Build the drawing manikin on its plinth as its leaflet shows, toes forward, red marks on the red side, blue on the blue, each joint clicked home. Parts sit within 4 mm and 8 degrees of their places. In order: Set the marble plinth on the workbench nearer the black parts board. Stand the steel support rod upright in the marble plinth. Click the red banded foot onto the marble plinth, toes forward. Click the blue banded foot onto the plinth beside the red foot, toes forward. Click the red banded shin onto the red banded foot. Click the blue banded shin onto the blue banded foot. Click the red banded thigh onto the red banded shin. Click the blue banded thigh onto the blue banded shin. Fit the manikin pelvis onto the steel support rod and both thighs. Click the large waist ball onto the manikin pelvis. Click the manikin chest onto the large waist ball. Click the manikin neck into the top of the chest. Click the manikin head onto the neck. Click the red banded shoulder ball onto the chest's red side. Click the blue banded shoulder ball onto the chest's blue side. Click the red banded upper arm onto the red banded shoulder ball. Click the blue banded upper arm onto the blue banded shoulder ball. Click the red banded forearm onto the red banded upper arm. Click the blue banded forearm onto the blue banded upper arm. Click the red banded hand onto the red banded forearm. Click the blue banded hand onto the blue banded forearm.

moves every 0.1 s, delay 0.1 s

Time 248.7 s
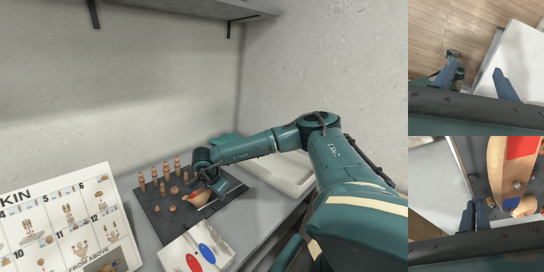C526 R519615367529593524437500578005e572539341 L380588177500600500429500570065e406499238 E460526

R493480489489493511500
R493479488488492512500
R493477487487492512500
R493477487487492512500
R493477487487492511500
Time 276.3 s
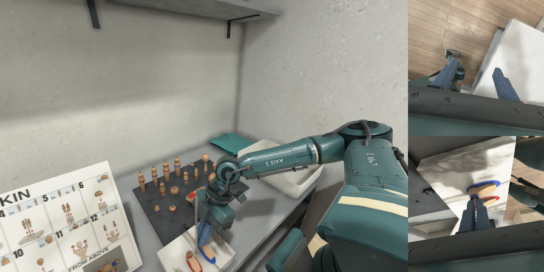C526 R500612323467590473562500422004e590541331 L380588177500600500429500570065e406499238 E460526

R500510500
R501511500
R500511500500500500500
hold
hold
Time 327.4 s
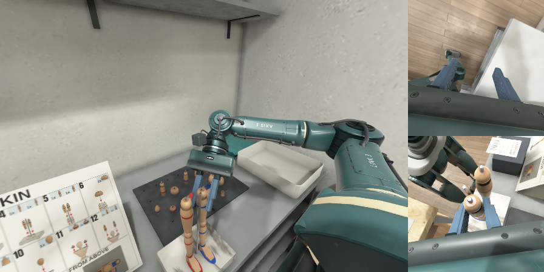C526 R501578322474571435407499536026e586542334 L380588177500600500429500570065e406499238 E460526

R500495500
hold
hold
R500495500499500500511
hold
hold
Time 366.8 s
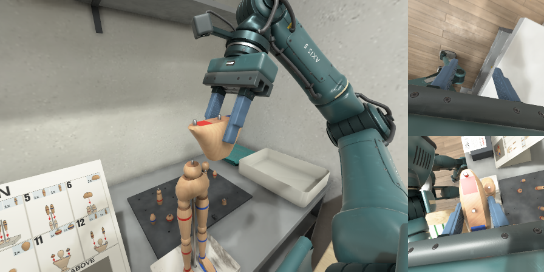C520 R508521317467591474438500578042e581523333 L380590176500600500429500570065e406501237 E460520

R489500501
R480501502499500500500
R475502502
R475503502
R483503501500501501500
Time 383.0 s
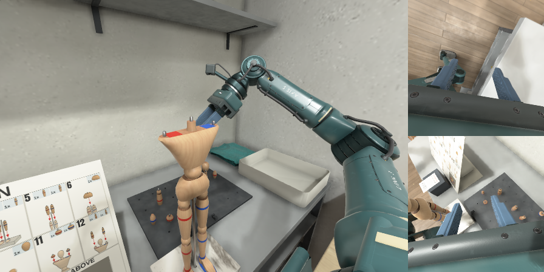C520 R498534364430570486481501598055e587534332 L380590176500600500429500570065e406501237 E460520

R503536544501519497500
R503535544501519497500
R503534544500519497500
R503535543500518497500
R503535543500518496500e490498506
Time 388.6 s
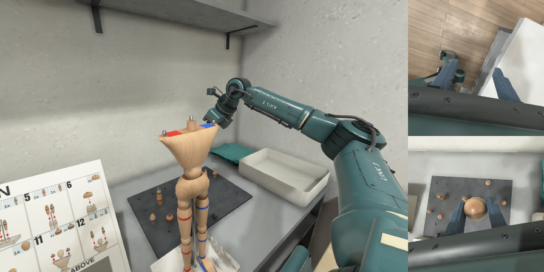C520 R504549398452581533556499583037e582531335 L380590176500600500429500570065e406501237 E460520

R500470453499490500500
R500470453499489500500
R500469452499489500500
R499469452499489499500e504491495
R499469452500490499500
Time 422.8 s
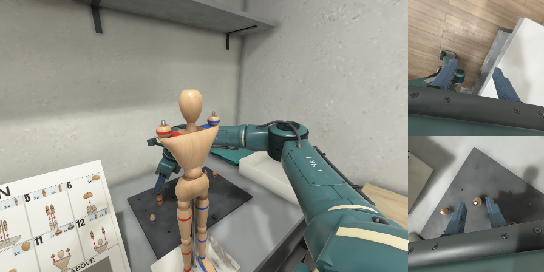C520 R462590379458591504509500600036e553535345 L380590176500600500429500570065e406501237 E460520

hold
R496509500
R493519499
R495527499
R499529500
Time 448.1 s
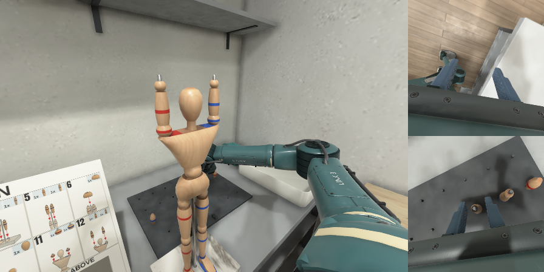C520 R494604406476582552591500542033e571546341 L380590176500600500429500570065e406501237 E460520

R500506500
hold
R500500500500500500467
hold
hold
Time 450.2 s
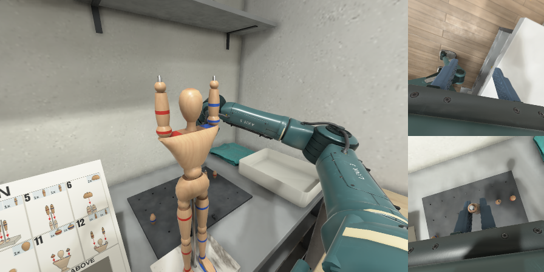C520 R494559401467582547582500558015e574536339 L380590176500600500429500570065e406501237 E460520

R499447486500486500500
R500446486500485500500
R500446485500485500500e491479499
R499446485500485500500
R499446485500485500500
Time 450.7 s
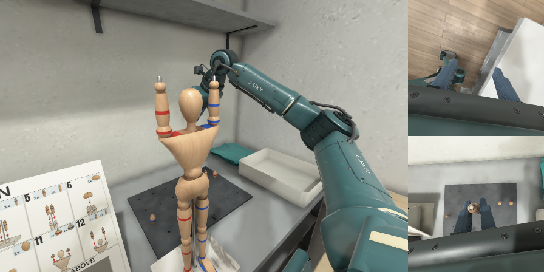C520 R493530393455582536563500578015e571527339 L380590176500600500429500570065e406501237 E460520

R500446485500485500500
R500447485500485500500
R501448480500484500500
R502452473500484500500
R503459464500483500500
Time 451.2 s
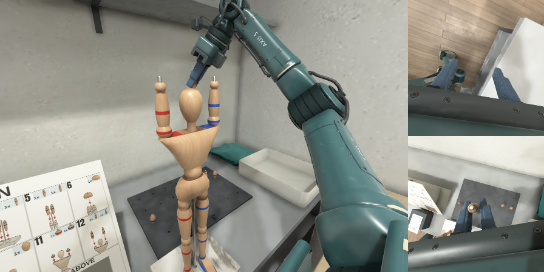C520 R494501383447582521537500593015e561513337 L380590176500600500429500570065e406501237 E460520

R504467456500482500500e498482490
R505479450500482500500e510488490
R507488445500483500500e519494491
R508495443499484500500e522499493
R507499443498484500500e518503496
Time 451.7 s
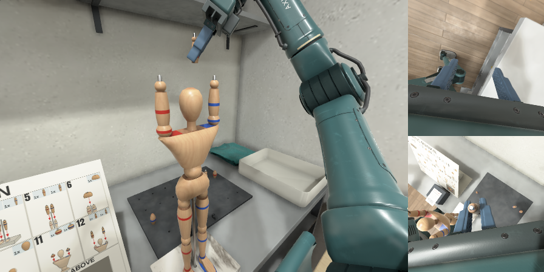C520 R497487353443582502501499600015e565505331 L380590176500600500429500570065e406501237 E460520

R507501443499485500500
R507501443499485500500
R507500445499485500500
R505500450499487500500
R499503460499490500500
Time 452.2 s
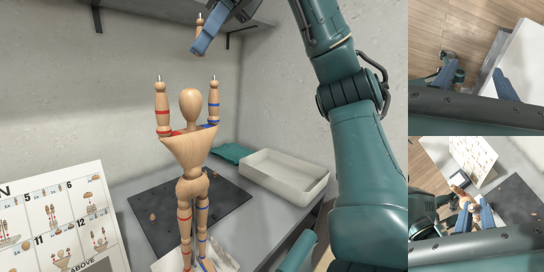C520 R500488323444582486474499597015e570506330 L380590176500600500429500570065e406501237 E460520

R492507471499493499500
R486509483e498499500
R484509490499499500500
R489506495
hold
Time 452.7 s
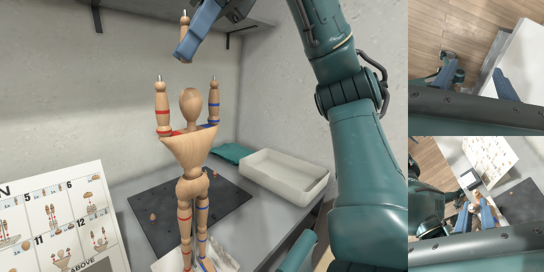C520 R495491313446582481468500595015e569506331 L380590176500600500429500570065e406501237 E460520

hold
hold
R493501498
R486502495501500500500
R483503494
R484504494
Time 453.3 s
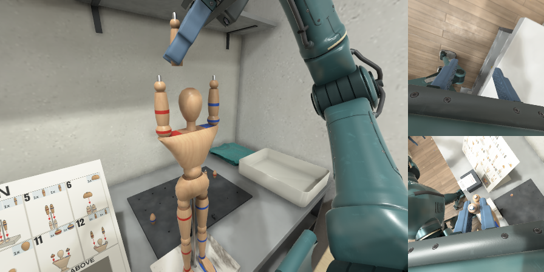C520 R491492313446582482468500595015e567505331 L380590176500600500429500570065e406501237 E460520

R489504496500500501500
R495505498
R499506500
R500506500
R500504500
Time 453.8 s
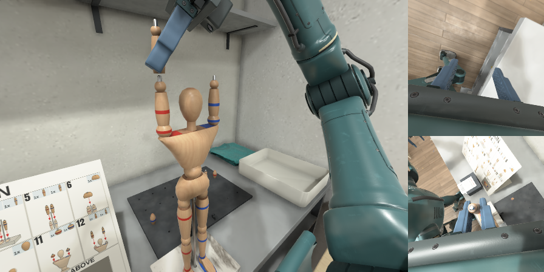C520 R486495311445582482468499595015e565506332 L380590176500600500429500570065e406501237 E460520

hold
hold
hold
R500504500
R500508500
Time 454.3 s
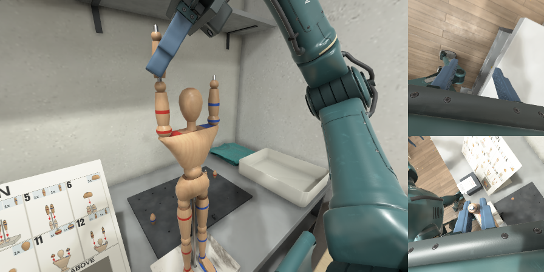C520 R486496311445582482468499595015e566506332 L380590176500600500429500570065e406501237 E460520

R500509500
R500511501
R500511502
hold
hold
R500506502
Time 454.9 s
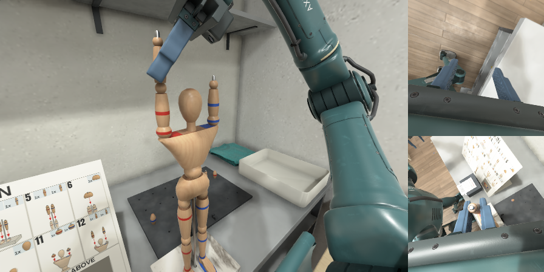C520 R486497311443580482468498595015e567508333 L380590176500600500429500570065e406501237 E460520

R500502502
R499500501
R500498500
hold
R500498500
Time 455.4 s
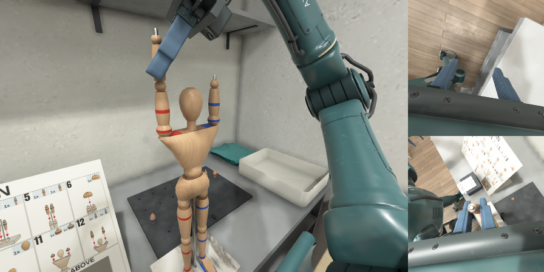C520 R486496311445582482468499595015e565507332 L380590176500600500429500570065e406501237 E460520

hold
hold
R500498500500500500512
hold
hold
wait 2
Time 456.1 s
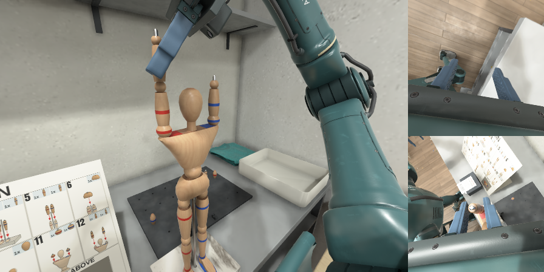C520 R486496311446582482468499595027e565506332 L380590176500600500429500570065e406501237 E460520

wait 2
R509496503
R519493508500501500500
R523492517500503500500e513502497
R520492526500505500507e512502497
R513495538500509500500
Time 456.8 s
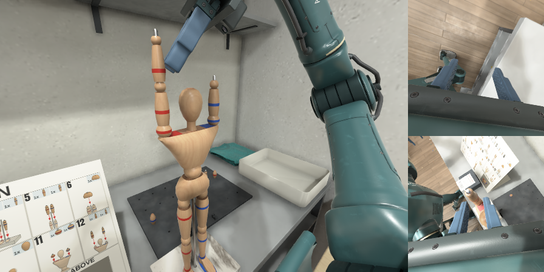C520 R492494315445582483470499595027e569507332 L380590176500600500429500570065e406501237 E460520

R506499548500513500500
R503501555501515499500
R503500558501516499500
R502500558500516500500
R502501558500517500500
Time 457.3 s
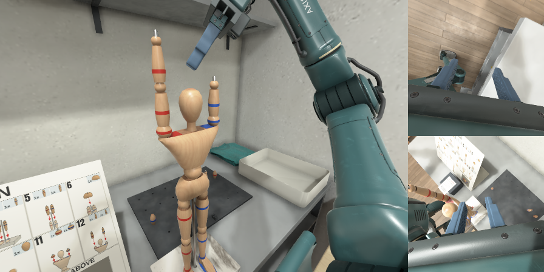C520 R497492344443582498496500600034e569509332 L380590176500600500429500570065e406501237 E460520

R503501559501517500500
R503502558501517500500e490493500
R503507556501518500500
R503514555501519500500
R503525549501519500500
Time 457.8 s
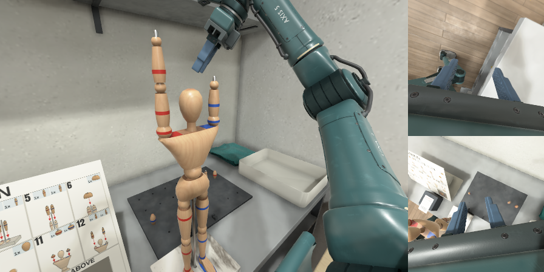C520 R499494372445582514525500597034e565507333 L380590176500600500429500570065e406501237 E460520

R503534543501520500500
R503543533501519500500
R502550524501518500500
R502554518501517500500
R503554515500516500500
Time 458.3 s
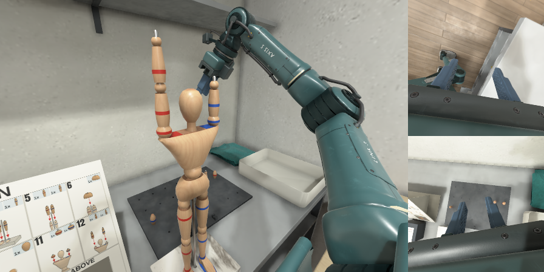C520 R501514393453582533557500582034e569517336 L380590176500600500429500570065e406501237 E460520

R503555514500516500500
R503554513500516500500e515518498
R503555513500516500500e512515498
R503554513500516500500
R503554513500516500500
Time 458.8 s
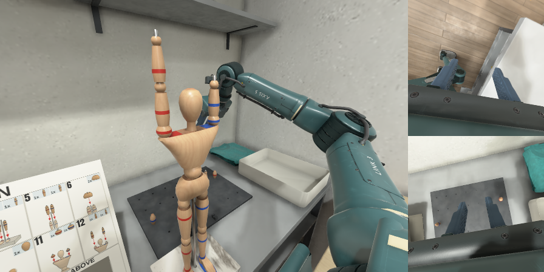C520 R503544401465582546579499561034e578528336 L380590176500600500429500570065e406501237 E460520

R503555513500516500500
R503554513500516500500
R503554513500516500500
R503552512500515500500e490508506
R503548511501514500500e489507506
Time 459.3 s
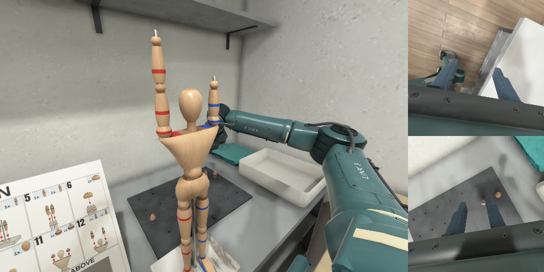C520 R504574409481582554594500534034e577536338 L380590176500600500429500570065e406501237 E460520

R502537509501511500500e490506505
R501525506500507500500
R501512503500504500500
R501504500
R500500499
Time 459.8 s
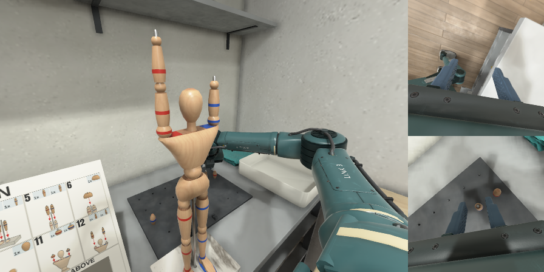C520 R505591413491582557599500517034e572538340 L380590176500600500429500570065e406501237 E460520

hold
R500501501
R500508503
R499517504
R499525503
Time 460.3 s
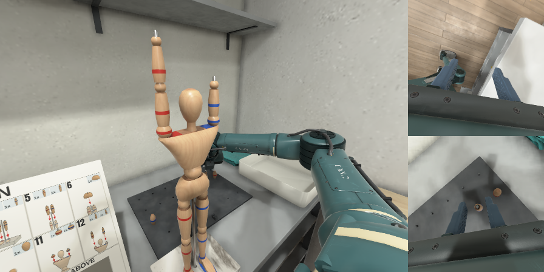C520 R505594414491582557599500517034e572539341 L380590176500600500429500570065e406501237 E460520

R500528502
R501527500
R501523500
R500514500
hold
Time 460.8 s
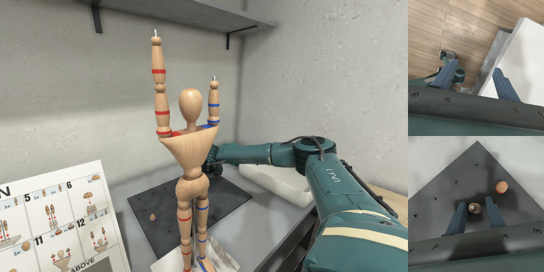C520 R505608415491582557599499517034e569544342 L380590176500600500429500570065e406501237 E460520

hold
R500501500
R500501500500500501466
hold
hold
hold
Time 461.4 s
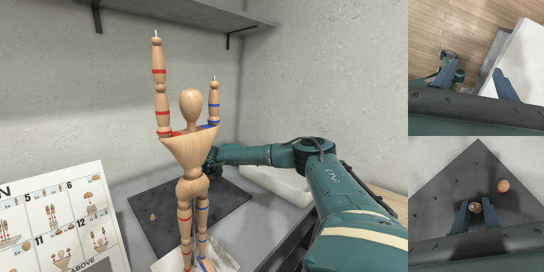C520 R505608414490582557599500517019e570544342 L380590176500600500429500570065e406501237 E460520

hold
hold
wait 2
R500490500
R500477500
R499462499500499500500e504487498
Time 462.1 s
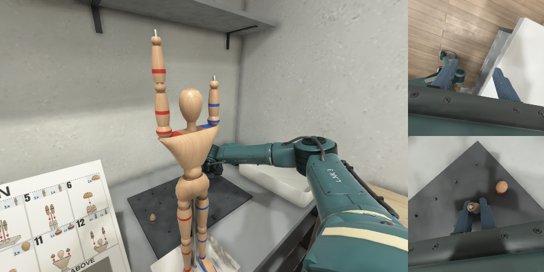C520 R505605414490582557599500517015e570543341 L380590176500600500429500570065e406501237 E460520

R499452497500498500500e507483496
R499446492500496499500
R499445487500494499500
R498448482499492500500
R497450477499490500500
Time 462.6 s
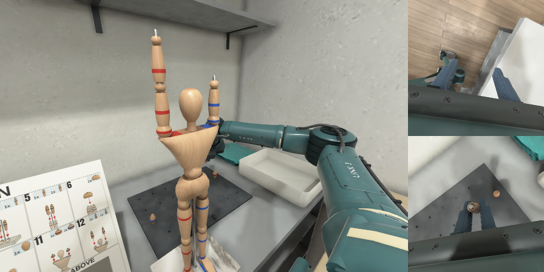C520 R505578410486582556597500524015e575536339 L380590176500600500429500570065e406501237 E460520

R497452472500487500500
R497454468500485500500
R497456465500484500500
R496457464499483500500
R496457463499483500500e506489494
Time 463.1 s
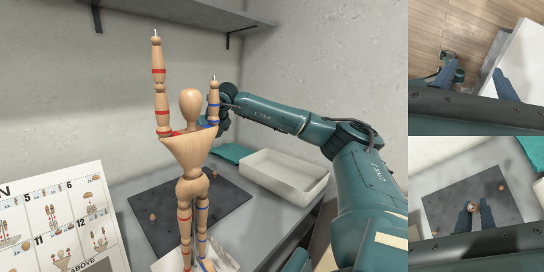C520 R503550391470582549586500552015e583532334 L380590176500600500429500570065e406501237 E460520

R496457463499483500500
R496456463500483500500
R496456463500483500500
R496456463499483500500
R497456463499483500500
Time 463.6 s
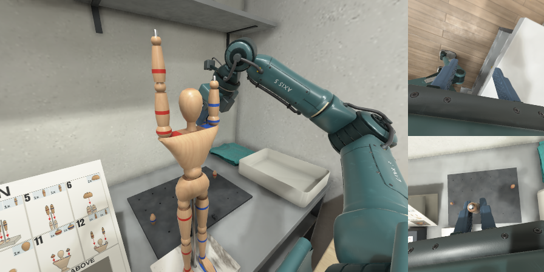C520 R501528372458582539567499574015e583527332 L380590176500600500429500570065e406501237 E460520

R497456463500483500500
R497457463500484500500e491479497
R497457463499483500500e489476496
R498457463499483500500
R498459465500484500500
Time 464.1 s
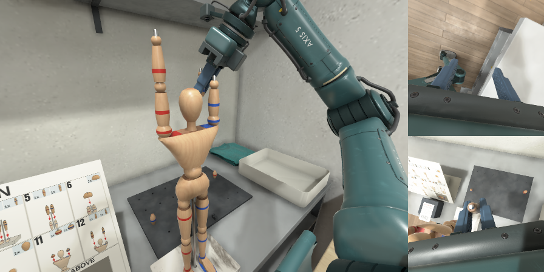C520 R500504351447582523540500592015e579516331 L380590176500600500429500570065e406501237 E460520

R498463466500486500500
R501474469500489500500
R506487474500493500500
R509499480499496500500
R510506483
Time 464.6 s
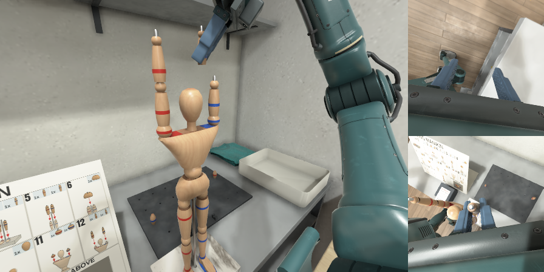C520 R501490335444582512520499598015e573507329 L380590176500600500429500570065e406501237 E460520

R507506490
hold
R500500500500500500500
hold
R500500499
R504502494
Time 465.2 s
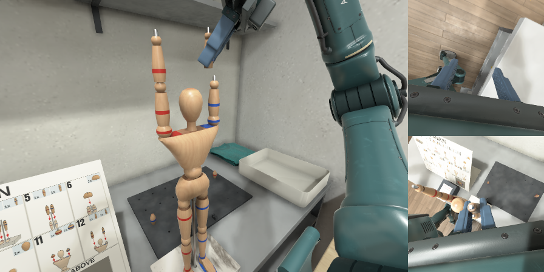C520 R503492331444582511519500598015e576509329 L380590176500600500429500570065e406501237 E460520

R507505490
R507506491500500501500
R503505496
R501506499
R500507500e505502498
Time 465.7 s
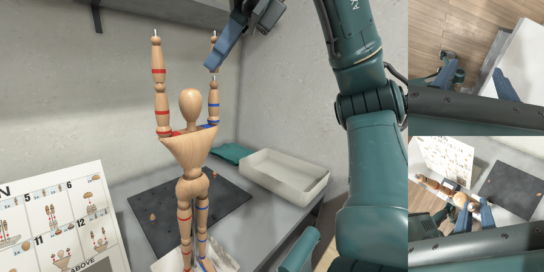C520 R506494328443581512520500598015e579511329 L380590176500600500429500570065e406501237 E460520

R500504500
hold
hold
R500504500
R500508500
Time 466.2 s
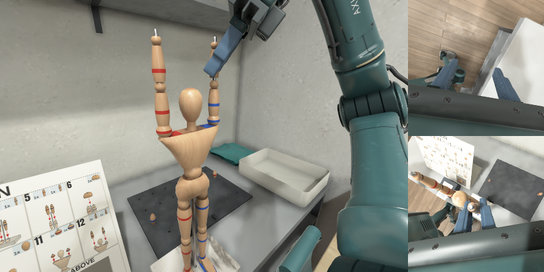C520 R506496327443581511520500598015e580512328 L380590176500600500429500570065e406501237 E460520

R500509500
R499511500
R499511501
hold
R498510501
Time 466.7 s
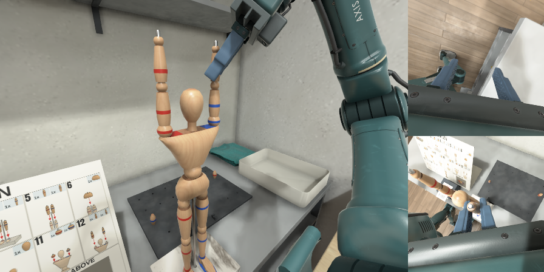C520 R506497327442580512520499598015e582514328 L380590176500600500429500570065e406501237 E460520

hold
hold
R498511501
hold
R498511501
hold
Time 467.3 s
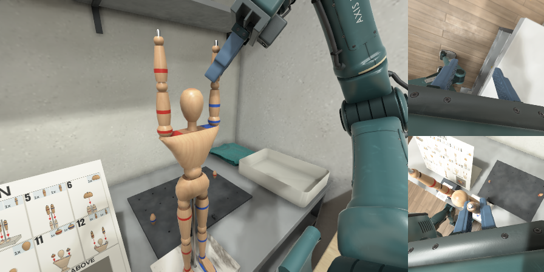C520 R506498327441580512520499598015e582514328 L380590176500600500429500570065e406501237 E460520

hold
hold
R498506501
R498502501
R499499501
R499498501
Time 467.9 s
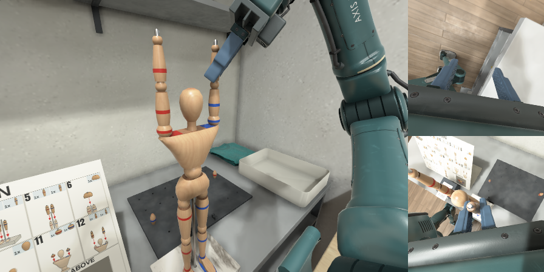C520 R506498327442581512520500598015e581513328 L380590176500600500429500570065e406501237 E460520

R500497500
hold
hold
R501497500501500500512
hold
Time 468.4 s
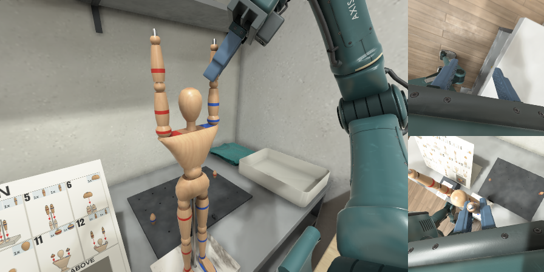C520 R506497327443582511520500598021e581513328 L380590176500600500429500570065e406501237 E460520

R500500500
hold
hold
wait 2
R509497498
R518494497
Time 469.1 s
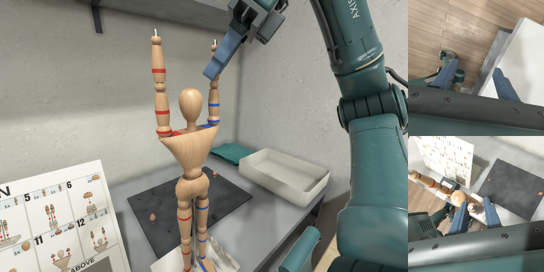C520 R506497327444582512520500598027e581513328 L380590176500600500429500570065e406501237 E460520

R521496500500502501500
R519502505500505501500
R512512514500508500500
R505521523500512500507
R501531531501515501500
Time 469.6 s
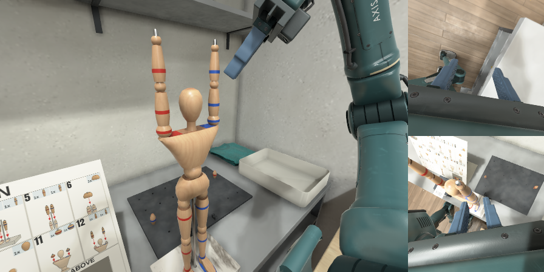C520 R515499331444581517529500596027e586518327 L380590176500600500429500570065e406501237 E460520

R499536534501517502500
R499539536501519502500
R499537536501518501500
R499537536501518501500
R500538536502518502500
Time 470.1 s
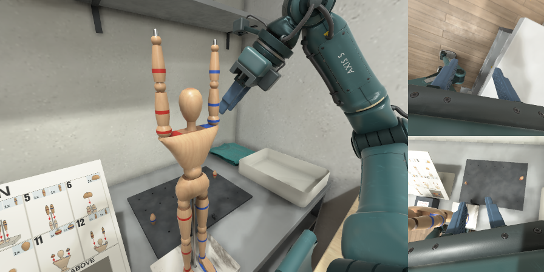C520 R514519350451579536559500581034e593531327 L380590176500600500429500570065e406501237 E460520

R500538536502518501500
R500537536501519501500
R500538536502519501500
R500538535502518501500
R500537535502518501500
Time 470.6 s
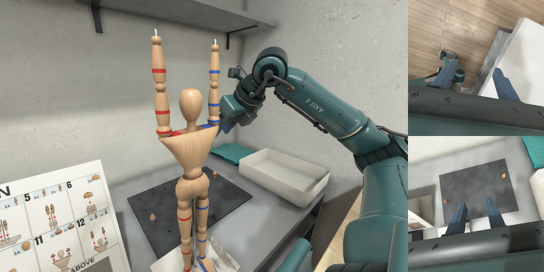C520 R515537368463577552581500559034e595537326 L380590176500600500429500570065e406501237 E460520

R500538536502519501500
R501538535502519501500e493499505
R501538535502519501500e491496507
R501536535503518501500
R501538535502518500500
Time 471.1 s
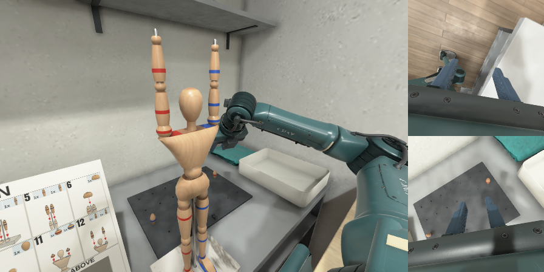C520 R515558388482575564596500527034e592538328 L380590176500600500429500570065e406501237 E460520

R501538535502519500500
R500537534502519500500
R500537534502519500500
R501538535503519500500
R501536533503518500500
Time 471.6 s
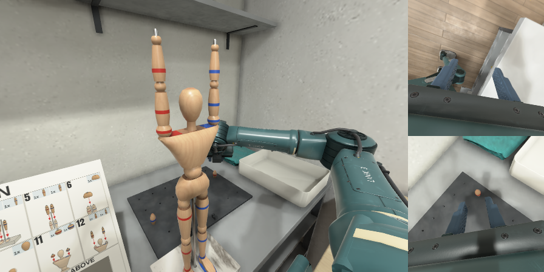C520 R516579407505573568600500492034e580537337 L380590176500600500429500570065e406501237 E460520

R500533530502516500500
R500525523501513500500e469502511
R500517515501509500500e476502508
R499507508501504500500
hold
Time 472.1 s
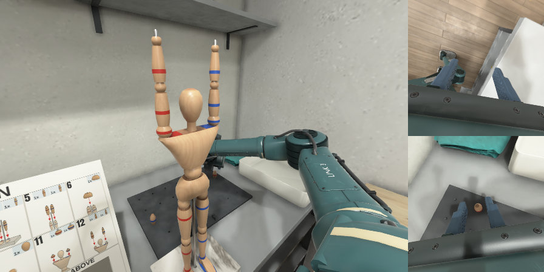C520 R516595421524571566594500466034e564540343 L380590176500600500429500570065e406501237 E460520

hold
hold
R501506503
R503512505
R502518504
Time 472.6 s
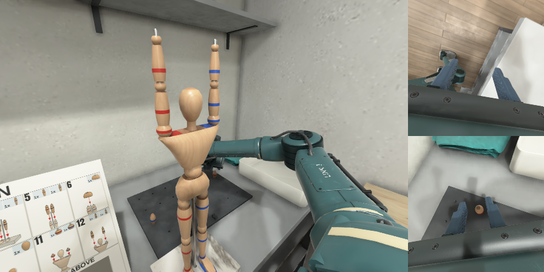C520 R517598423524571566594500466034e562541344 L380590176500600500429500570065e406501237 E460520

R501520503
R500520501
R501517500
R501511500
R500504500
